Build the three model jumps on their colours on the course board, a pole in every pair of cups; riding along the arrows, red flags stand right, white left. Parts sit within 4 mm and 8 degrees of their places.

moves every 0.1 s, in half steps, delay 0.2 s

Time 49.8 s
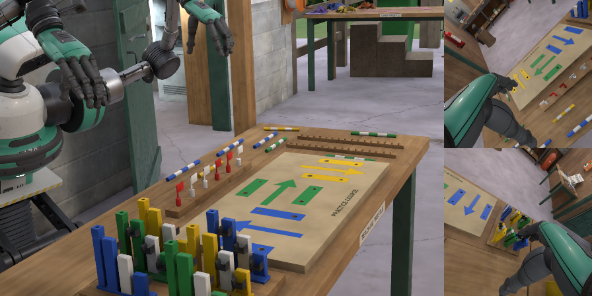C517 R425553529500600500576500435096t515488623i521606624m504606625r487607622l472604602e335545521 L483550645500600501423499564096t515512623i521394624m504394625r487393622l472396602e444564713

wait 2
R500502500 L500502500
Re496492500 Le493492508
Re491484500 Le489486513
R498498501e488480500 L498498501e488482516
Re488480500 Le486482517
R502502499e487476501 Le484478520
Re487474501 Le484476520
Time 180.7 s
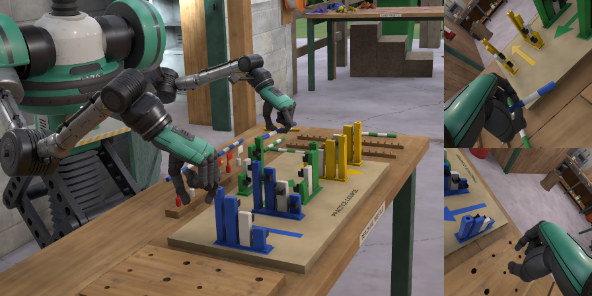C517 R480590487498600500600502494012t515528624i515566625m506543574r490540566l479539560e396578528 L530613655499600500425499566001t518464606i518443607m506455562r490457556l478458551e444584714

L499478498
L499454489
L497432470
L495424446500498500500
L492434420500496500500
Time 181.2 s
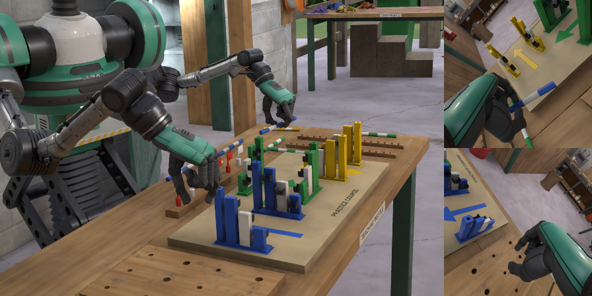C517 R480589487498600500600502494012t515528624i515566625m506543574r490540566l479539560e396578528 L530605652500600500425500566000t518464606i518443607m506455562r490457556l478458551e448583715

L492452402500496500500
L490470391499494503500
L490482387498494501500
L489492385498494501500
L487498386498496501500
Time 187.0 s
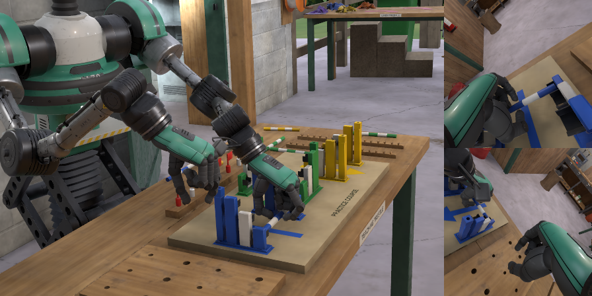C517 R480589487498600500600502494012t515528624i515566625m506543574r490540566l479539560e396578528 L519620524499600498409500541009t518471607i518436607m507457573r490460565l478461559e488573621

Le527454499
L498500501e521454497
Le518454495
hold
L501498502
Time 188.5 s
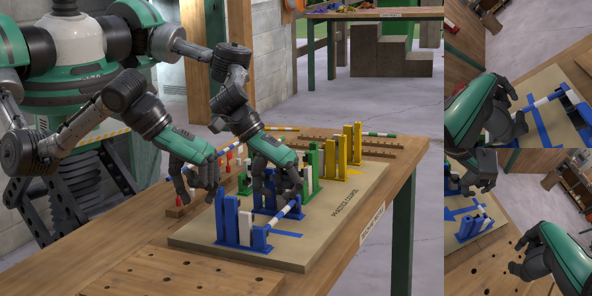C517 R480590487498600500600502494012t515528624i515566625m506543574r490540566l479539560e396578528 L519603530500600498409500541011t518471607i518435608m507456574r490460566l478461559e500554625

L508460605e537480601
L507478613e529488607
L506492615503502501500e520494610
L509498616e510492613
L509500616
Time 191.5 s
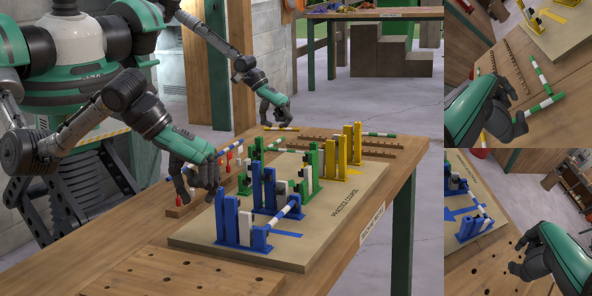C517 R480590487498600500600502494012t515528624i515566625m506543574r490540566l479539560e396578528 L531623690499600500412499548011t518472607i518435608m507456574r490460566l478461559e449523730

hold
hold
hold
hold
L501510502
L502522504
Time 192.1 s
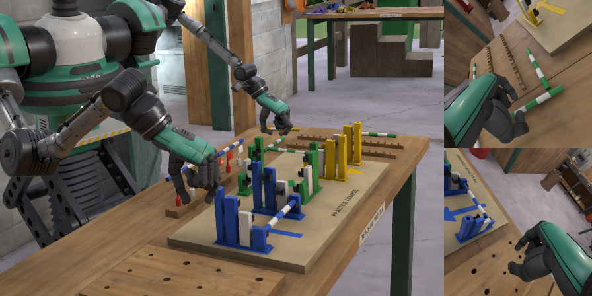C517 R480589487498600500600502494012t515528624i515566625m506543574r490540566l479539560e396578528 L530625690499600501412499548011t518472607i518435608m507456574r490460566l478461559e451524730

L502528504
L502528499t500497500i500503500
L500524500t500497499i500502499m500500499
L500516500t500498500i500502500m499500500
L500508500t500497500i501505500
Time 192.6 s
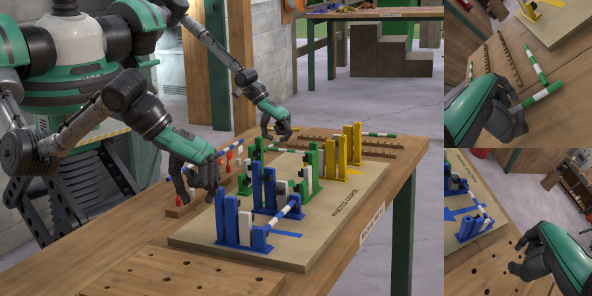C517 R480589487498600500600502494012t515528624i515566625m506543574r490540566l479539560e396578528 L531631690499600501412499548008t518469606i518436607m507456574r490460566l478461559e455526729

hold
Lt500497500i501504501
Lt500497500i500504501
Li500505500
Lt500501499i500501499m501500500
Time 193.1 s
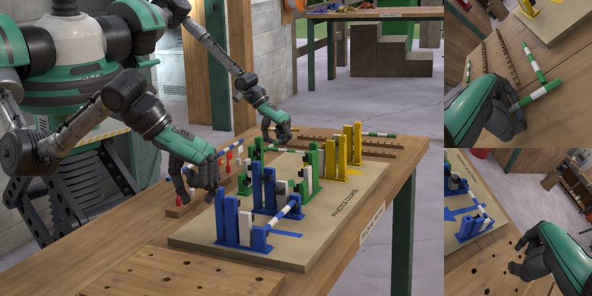C517 R480589487498600500600502494012t515528624i515566625m506543574r490540566l479539560e396578528 L531632690500600500412499548002t518466607i519441608m506457574r490460566l478461559e455527729

Lt500498497i500503497m501500498r500500498l501500499
Lt501494496i501506496m500500497r500500497l501500497
Lt501493497m500500497r500500497
Lt501493498i501507498m500500497r500500497l501500497
L500498500m500500497r500500497
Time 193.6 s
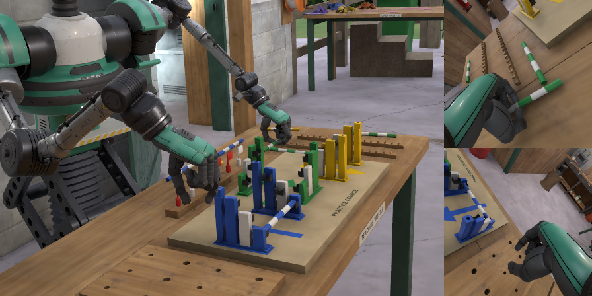C517 R480590487498600500600502494012t515528624i515566625m506543574r490540566l479539560e396578528 L531632690499600501412499548000t518465605i519443606m506457572r490460564l479461557e455527729

L500492500m500500497r500500497l501499498
L500476500500502500500t500492497i501507497m500500497r500500497l500500498
L499456498t501491496i502508496m500500497l500500498e480478502
L498430492500504500500m500500497r500499497l500500498e462478505
L499408485500508500500
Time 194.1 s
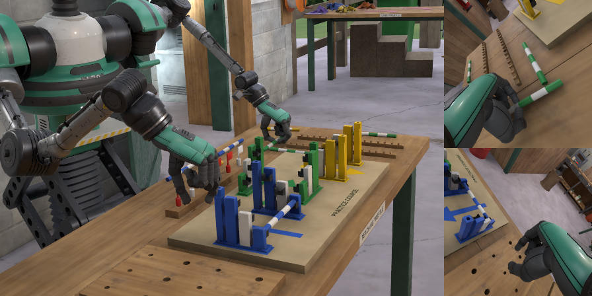C517 R480589487498600500600502494012t515528624i515566625m506543574r490540566l479539560e396578528 L531629690499600501412499548000t517465606i519444608m506456567r490460559l479460554e453524729

L497400465500514500500m500499498l500499499
L495402446500518500500
L495414425500524500500i500508496m500499498r500499499l500499499
L496430409498530501500
L495446395498536501500
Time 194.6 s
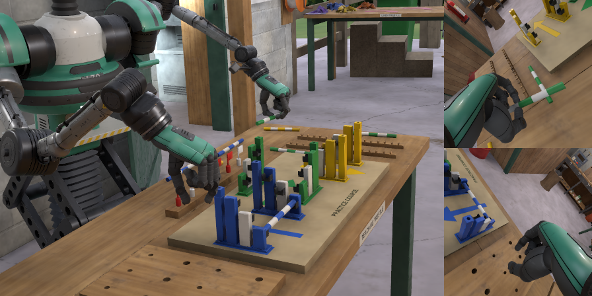C517 R480590487498600500600502494012t515528624i515566625m506543574r490540566l479539560e396578528 L530603679500600501420499560000t517465606i519444608m506455563r490459557l478459552e445519730

L492460390500538500500r499499499l500499500
L492474386500542500500
L493484383498544501500e579536486
L494490382498546501500
L493494383500548500500
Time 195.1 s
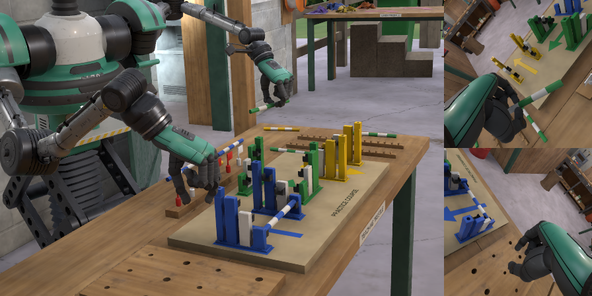C517 R480589487498600500600502494012t515528624i515566625m506543574r490540566l479539560e396578528 L528593650500600501446499584000t518465606i519444608m506455562r489457556l478458551e460524728

L492498381500548500500
L492500381500548500500
L492500381497548499500
L493500383497548499500
L493500383499546498500
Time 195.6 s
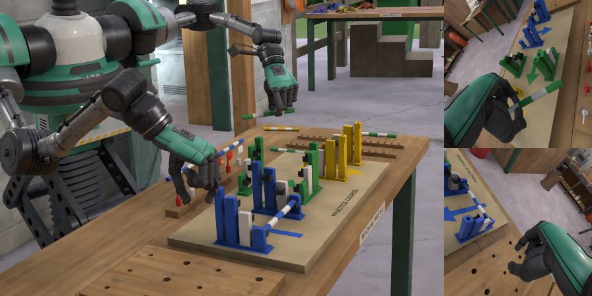C517 R480589487498600500600502494012t515528624i515566625m506543574r490540566l479539560e396578528 L526593618500600502488498599000t518465606i519444608m506455562r489457556l478458551e486534714

L492500381500544500500
L492504381500542500500
L493514383500538500500
L493532387499534498500e542530386
L492548397497530499500e528530393
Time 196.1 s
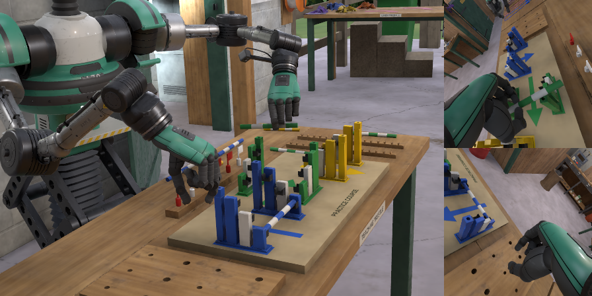C517 R480589487498600500600502494012t515528624i515566625m506543574r490540566l479539560e396578528 L525594590500600502525498597000t518465606i519444608m506455562r489457556l478458551e505545686

L493566421497522499500e515532414
L497578449499516498500e505532438
L498570476499508498500
L498552492
L500526500
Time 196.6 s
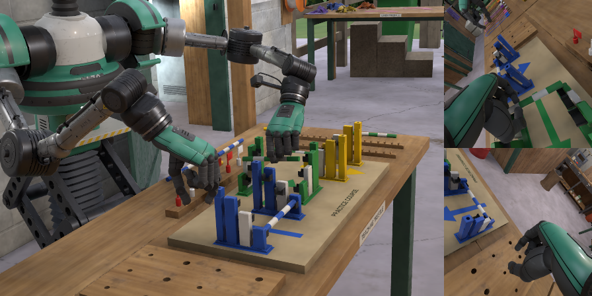C517 R480590487498600500600502494012t515528624i515566625m506543574r490540566l479539560e396578528 L523610569500600502546498589000t518464606i518444608m506455562r489457556l478458551e509553665

hold
hold
hold
L503498501502498504500
L503500501504494507500
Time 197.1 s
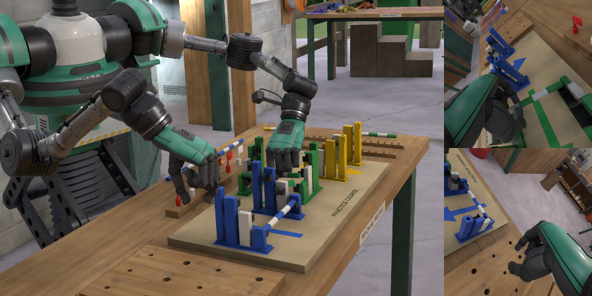C517 R480589487498600500600502494012t515528624i515566625m506543574r490540566l479539560e396578528 L523615568500600501546499589000t518464606i518444608m506455562r489457556l478458551e508554665

L502504499
L500510500502498504500
L498516501
L498518501500500500500t501493497i502509495
L500520500
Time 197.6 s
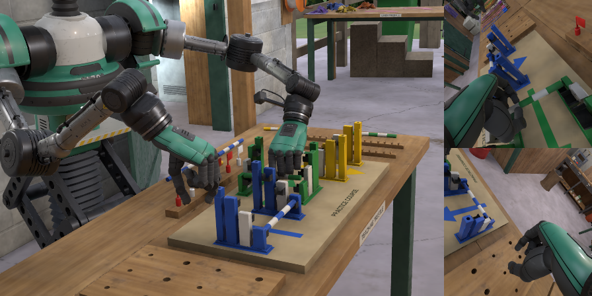C517 R480590487498600500600502494012t515528624i515566625m506543574r490540566l479539560e396578528 L524617569496600503543499590000t518464606i518444608m506455562r489457556l478458551e508555663

L500516500
L500510500
hold
hold
hold
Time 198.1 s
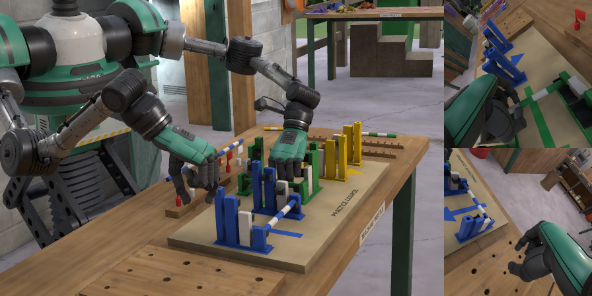C517 R480589487498600500600502494012t515528624i515566625m506543574r490540566l479539560e396578528 L524620568496600503543499590000t518465606i519444608m506455562r489457556l478458551e508557663

Lt500496498i500504497
L500500500t501500500i500501500
Lt500501500i500499500
L500498500t500502500i500498500
Lt500502500i500498500
L500494500t500499500i500501500
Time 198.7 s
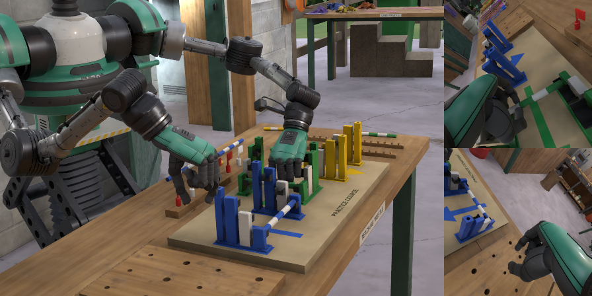C517 R480589487498600500600502494012t515528624i515566625m506543574r490540566l479539560e396578528 L524620568496600503543499590002t518466606i519442609m506455562r489457556l478458551e508557663

L498480501t500505501i500494500m500501502r500501502l500501501
L498462505500498500500t500505500i499493499m500501506r500501504l501502503
L502452524500490500500l501502506
L505454550500480500500m500500506r500501506l500500504
L508468580500466500500m500500506l500500502
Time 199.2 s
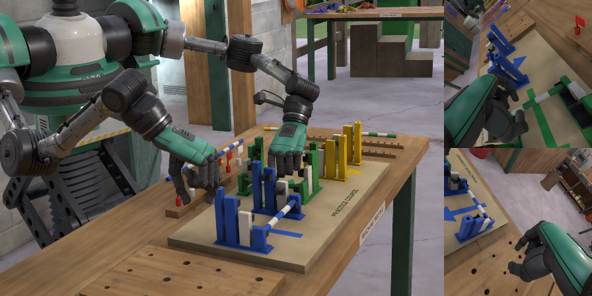C517 R480590487498600501600502494012t515528624i515566625m506543574r490540566l479539560e396578528 L524612572497600503539498592011t518472606i518435608m506456568r490459560l478460555e508554667

L508484605500454500500r500501505l500500502
L509496616500444500500m500500503r500500502
L509498616500440500500r500500502
L508500614500436500500l501500501
L508500614501432502500
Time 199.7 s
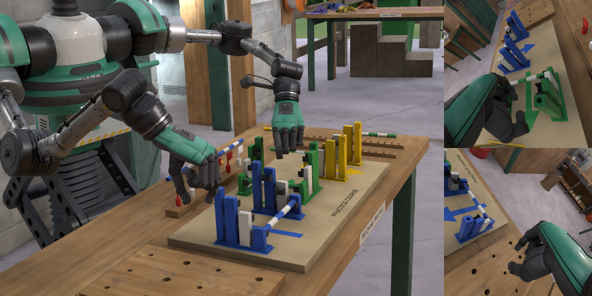C517 R480589487498600500600502494012t515528624i515566625m506543574r490540566l479539560e396578528 L526609597497600501498499600011t518472606i518435608m506456574r490460565l478460558e500545696

L508500614503430501500
L508500614502426499500l500501501
L508500614500424500500e422458561
L508500614500422500500
L510500613503420501500
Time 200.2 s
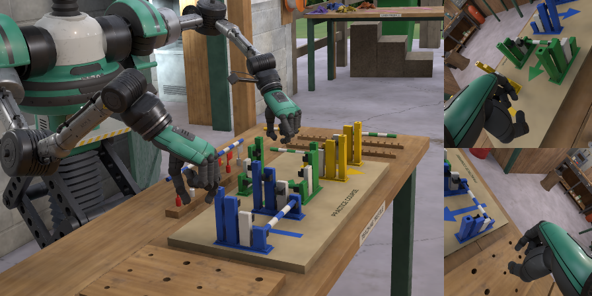C517 R480589487498600501600502494012t515528624i515566625m506543574r490540566l479539560e396578528 L529609630498600499432499573011t518472606i518435608m506456574r490460566l478461559e480531718

L510500613503420501500l501500500
L512500612502420499500
L512500612503420501500e448496522
L512500612503420501500e457502517
L510502613503420501500e466500512
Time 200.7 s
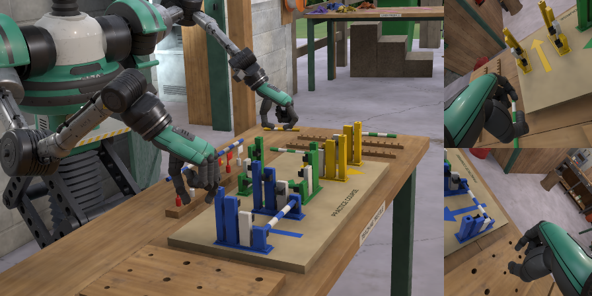C517 R480590487498600500600502494012t515528624i515566625m506543574r490540566l479539560e396578528 L531609657499600499401499517011t518472606i518435608m506456574r490460566l479461559e463526727

L511502615503422501500e473500508
L512500617503424501500e481502503
L512500617503426501500e488502502
L512500617503428501500e492504502
L512502617503430501500e496506502
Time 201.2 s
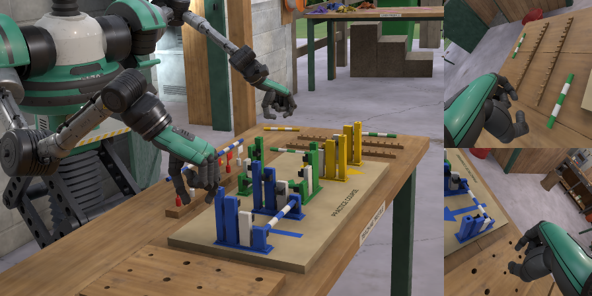C517 R480589487498600500600502494012t515528624i515566625m506543574r490540566l479539560e396578528 L533609688500600499414500449011t518472606i518435608m506456574r490460566l479461559e455525729

L511506615501434502500e503508501
L512514612501440502500e509508500
L510526606501448502500e519510497
L508546589501458502500e525514495
L507558567503468501500e528514494
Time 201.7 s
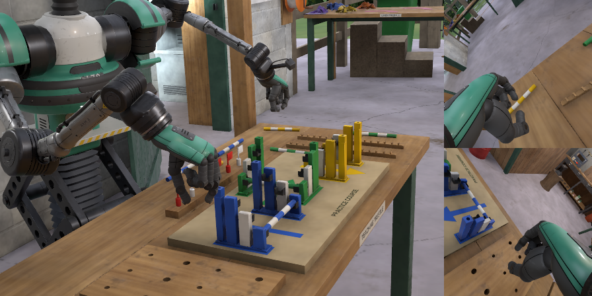C517 R480589487498600500600502494012t515528624i515566625m506543574r490540566l479539560e396578528 L536612718500600500456500410011t518472606i518435608m506456574r490460566l479461559e455527729

L504556537502480499500e532516492
L501544515502490499500
L500522504
hold
hold
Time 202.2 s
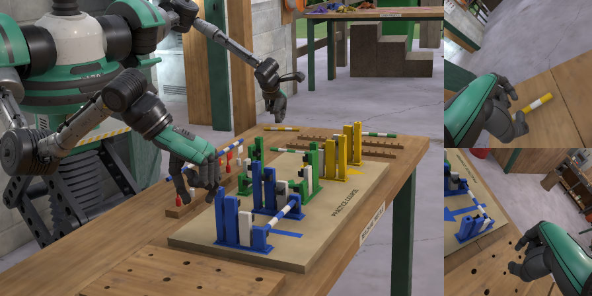C517 R480589487498600500600502494012t515528624i515566625m506543574r490540566l479539560e396578528 L537624728500600501471501404011t518472606i518435608m506456574r490460566l479461559e462530728

hold
L502510495500498500500
L502522492500496500500
L501528493500496500500
L499528498t500497500i500503500
L500524500t500498500i500502500
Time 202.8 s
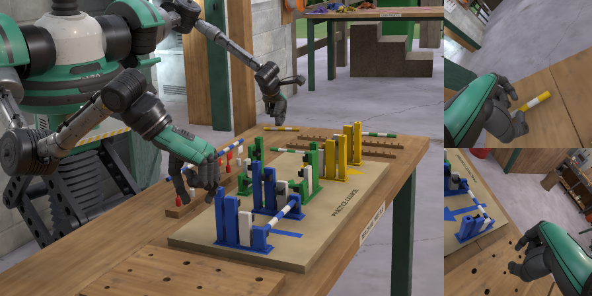C517 R480589487498600500600502494012t515528624i515566625m506543574r490540566l479539560e396578528 L537627726500600501473501404011t518472606i518435608m506456574r490460566l479461559e465532727

L500516500t500496499i501504499m500500497r500500497l500499498
L500508500t499497500i500504500m500500501r501500500l500500501
Lt499497500i500504500m500500501r500500501l500500501
Lt500498501i500504501
Lt500497500i500504501
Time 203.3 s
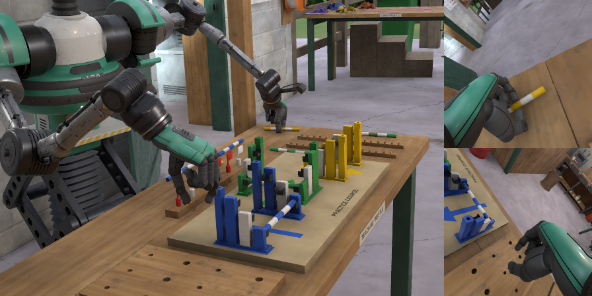C517 R480589487498600500600502494012t515528624i515566625m506543574r490540566l479539560e396578528 L537632726500600501474501404004t517467606i518440607m507457574r490460566l479461560e467532726

Li500504501
Lt500501500i500501500
Lt501499498i501502498m500500499r500500498l500500499
Lt501496497i501504497m500500497r500500497l501500497
Lr500500497
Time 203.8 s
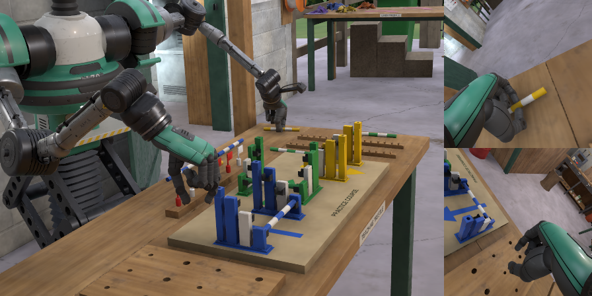C517 R480589487498600500600502494012t515528624i515566625m506543574r490540566l479539560e396578528 L537632726500600501474501404002t518466606i519442607m507457574r490460566l478461560e467532726

Lt500495498i500504499m500500497r500500497l501499497
L500498500t500496499m500500497r500500497
L500494500m500500497r500500497l500500498
L500478500t501495498i501505498m500500497r500500497l500500498
L499458498500502500500i501505498m500500497l500500498
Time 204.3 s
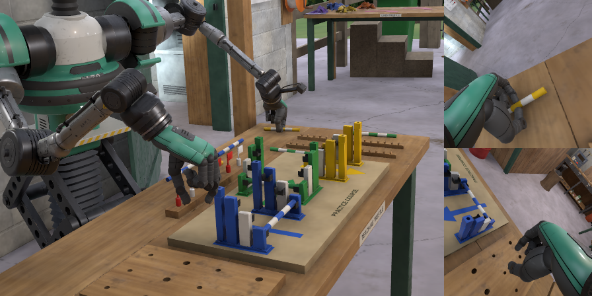C517 R480589487498600500600502494012t515528624i515566625m506543574r490540566l479539560e396578528 L537631726500600501473501404001t518465606i519443607m507456569r490460561l479460555e467532726

L500434488500506500500m500500497r500499497l500499498
L503418473500514500500e463488511
L508420443500524500500t500495498m500499497r500499498l500499498e473492508
L510432419500532500500e486494503
L514452401500542500500e504496498
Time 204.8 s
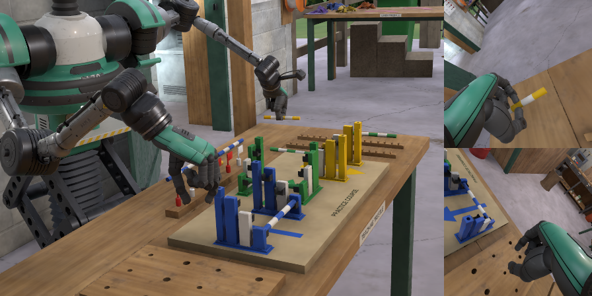C517 R480590487498600500600502494012t515528624i515566625m506543574r490540566l479539560e396578528 L538617722500600501467501406000t518465606i519443607m507456565r490459558l478459553e459529728

L515472391500548500500r500499499l500499499e514502497
L517486386500554500500
L515494387498556501500
L515500387498558501500
L515500387500560500500
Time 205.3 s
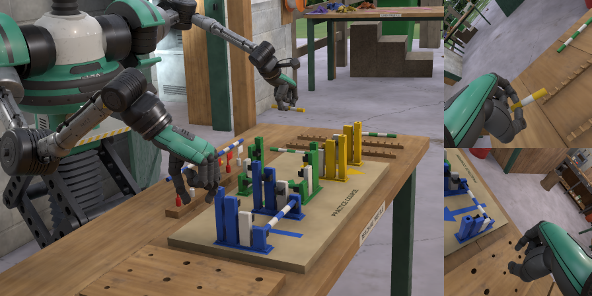C517 R480590487498600500600502494012t515528624i515566625m506543574r490540566l479539560e396578528 L542607692500600501427501431001t517465606i519443607m507455563r490458556l478458551e464529727

L514500385500562500500
L514500385498562501500
L517500386497562499500
L518498387499560498500
L515500387500558500500
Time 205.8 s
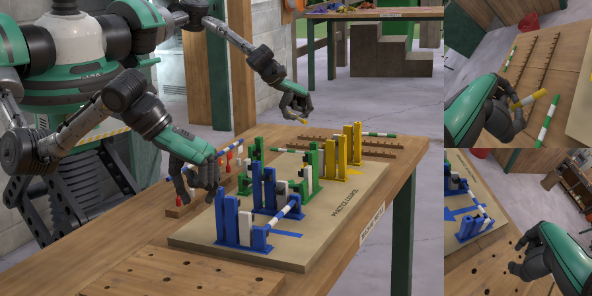C517 R480589487498600500600502494012t515528624i515566625m506543574r490540566l479539560e396578528 L546608664499600501403500475001t517465606i519443607m507455563r490458556l478458551e475531722

L515500387498556501500
L515500387497552499500
L516500388497548499500
L515508398499540498500
L514518413499532498500
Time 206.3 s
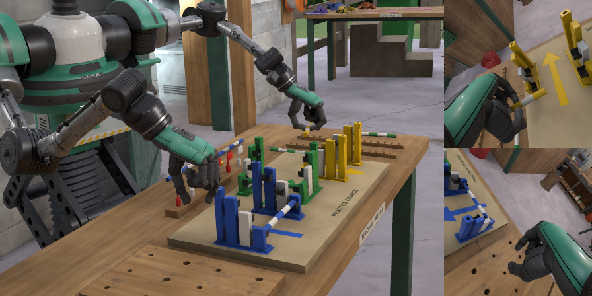C517 R480589487498600500600502494012t515528624i515566625m506543574r490540566l479539560e396578528 L551608631499600501405499531001t517465606i519443607m507455563r490458556l478458551e489537711

L508528443498518501500
L503530473498508501500
L501520493
hold
L499500503499500498500
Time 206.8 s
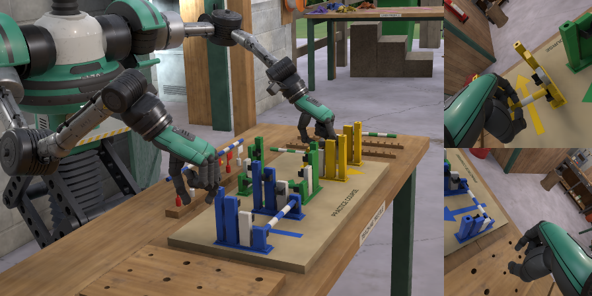C517 R480590487498600500600502494012t515528624i515566625m506543574r490540566l479539560e396578528 L553614617499600501411499546001t517465606i519443607m507455563r490458556l478458551e496541702

hold
hold
L502502499498496501500
L504506498496494502500
L504508498
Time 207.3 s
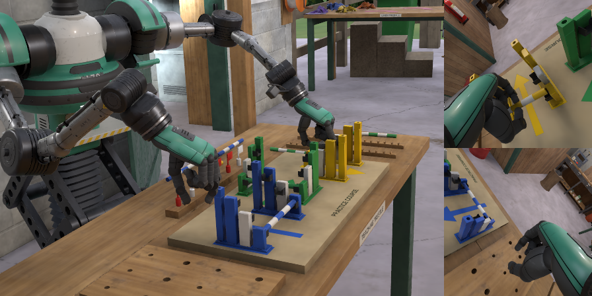C517 R480589487498600500600502494012t515528624i515566625m506543574r490540566l479539560e396578528 L553615618500600500411500545001t517465606i519443607m507455563r490458556l478458551e496541703

L502512499
L500516500
L498518501
L498518501
L500516500
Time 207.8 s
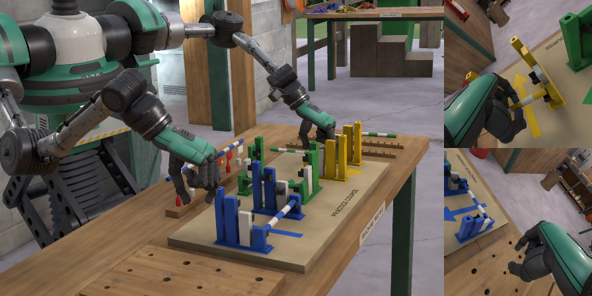C517 R480589487498600500600502494012t515528624i515566625m506543574r490540566l479539560e396578528 L553618617499600499410500544001t517465606i519443607m507455563r490458556l478458551e497542701

hold
hold
hold
hold
L500500500t501496499i501504499r500499500
L500502500t500499500i500501500
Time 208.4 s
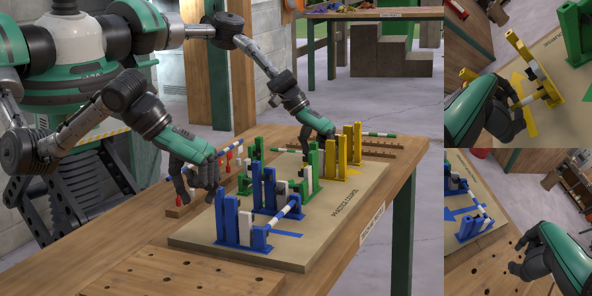C517 R480589487498600500600502494012t515528624i515566625m506543574r490540566l479539560e396578528 L553620617499600499410500544001t517465606i519443607m507455563r490458556l478458551e497543701

Lt500501500i500499500r500501500
L498500501t500501500r500501500
L498498501t500502500i500498500
L500494500t500500499i500500499
L500480500t500503500i499497500
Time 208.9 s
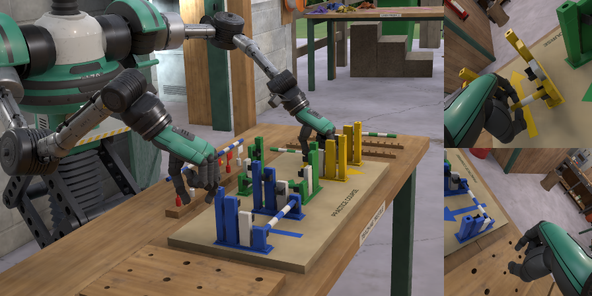C517 R480590487498600500600502494012t515528624i515566625m506543574r490540566l479539560e396578528 L553620617499600499410500544004t517467606i519441608m507455563r490458556l478458551e497543701

L501462502t500505501i499494500m500501504r500500503l501502503
L504442507500496500500t500504500i499494500m500502507r500501503l500501503
L511430517498490501500t500502500m500501507r500501507l501502506
L528430539496480502500i500498500m500500506l500501503
L544440567495470503500m499499504
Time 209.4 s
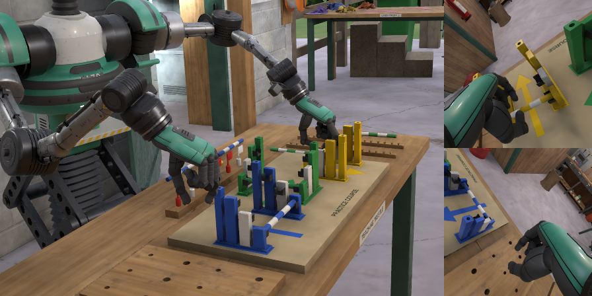C517 R480589487498600500600502494012t515528624i515566625m506543574r490540566l479539560e396578528 L554609619499600498409500540010t517472606i518435607m507457569r491459560l478460554e495540704

L555458584490460503500m499499503r500500502l500500502
L562476592489454504500m500500502r500500502
L563490593489448501500
L563496593488444500500l500500501
L561500594487442498500r500500501e493502508
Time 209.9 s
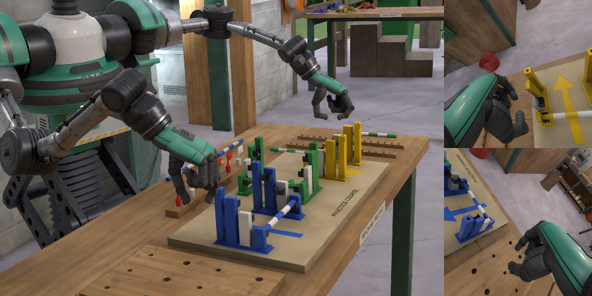C517 R480589487498600500600502494012t515528624i515566625m506543574r490540566l479539560e396578528 L570600642500599489400500499011t517472606i518434607m506457574r490460565l478460558e490536710

L561500594487440498500l501500501e499506503
L561500594486440496500e504506498
L563498593487440493500
L559504595489440492500
L559508591491442491500
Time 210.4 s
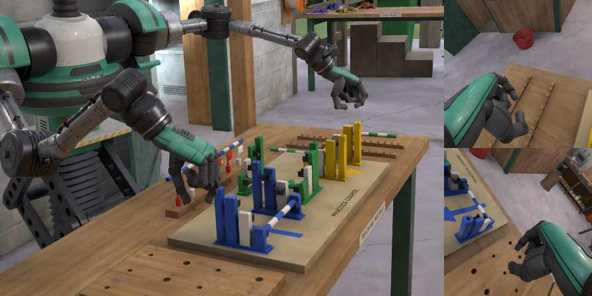C517 R480589487498600500600502494012t515528624i515566625m506543574r490540566l479539560e396579528 L585600664511597479413499452011t517472606i518434607m506457574r490460566l479460559e489537711

L558520589492446493500
L557532587493450492500
L553548580495456491500e533518461
L547564570496462493500e538520449
L536572549498472492500
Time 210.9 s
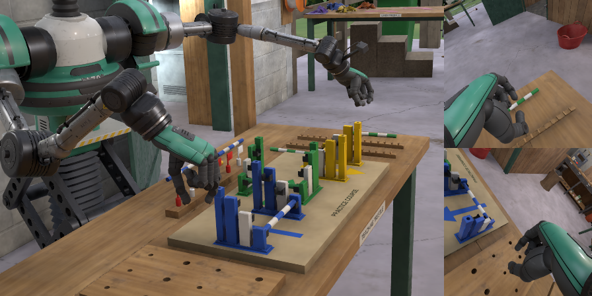C517 R480590487498600500600502494012t515528624i515566625m506543574r490540566l479539560e396578528 L601606688527594481445499417011t517472606i518434607m506457574r490460566l479460559e495541704

L522578531500482496500
L510568515501490497500
L503548505
L498524501502498499500
hold
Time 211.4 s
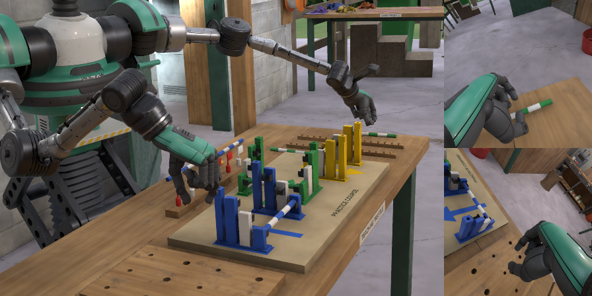C517 R480590487498600500600502494012t515528624i515566625m506543574r490540566l479539560e396578528 L607623696534593484458499409011t517472606i518434607m506457574r490460566l479460559e502547693

hold
hold
L504512498
L504522495
L504530495
